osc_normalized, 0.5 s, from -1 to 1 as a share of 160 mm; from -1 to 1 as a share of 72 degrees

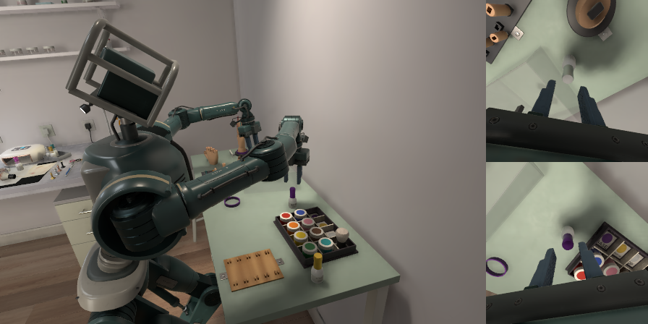R 519 104 117, 1 0 -100, 75 -66 0, 37. L 478 456 119, 11 -17 -98, 84 55 0, 37. Base. Camera 153 -710 596, 20 89 -41, 96 -25 -7

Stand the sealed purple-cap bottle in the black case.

[-0.001, -0.009, -0.261, 0.000, 0.000, 0.000, 0.32, 0.000, 0.000, 0.000, 0.000, 0.000, 0.000, 0.32, 0.000, 0.000, 0.000]
